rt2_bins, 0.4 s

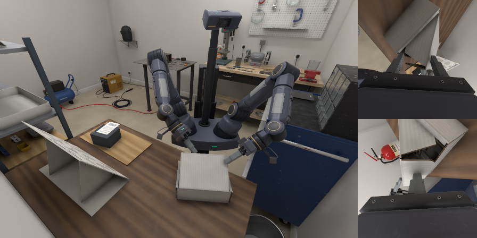R 453 -85 136, 48 65 -59, -60 -25 -76, 0. L 486 63 126, 21 -76 -61, 66 -35 66, 66. Base. Camera 986 -113 640, -84 -7 -53, -9 100 1

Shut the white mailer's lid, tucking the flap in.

0 136 127 113 128 128 128 255 123 127 125 128 126 126 102 128 128 128
